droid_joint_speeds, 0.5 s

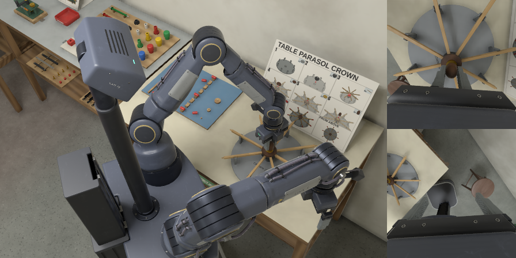R joints 1 8 6 100 -21 75 19, 404 -262 331, 0 0 -100, -15 -99 0, 110. L joints -19 47 -7 99 -22 41 134, 473 98 105, 0 0 -100, 98 22 0, 26. Torso joints 588. Base. Camera 3 -648 1364, 15 59 -80, 94 -34 -8

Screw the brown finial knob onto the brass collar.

[0.00, 0.00, 0.00, 0.00, 0.00, 0.00, 0.00, 0.00, 0.00, 0.01, -0.01, 0.01, 0.00, -0.02, 0.00, 0.85, 0.000, 0.000, 0.000, 0.000]
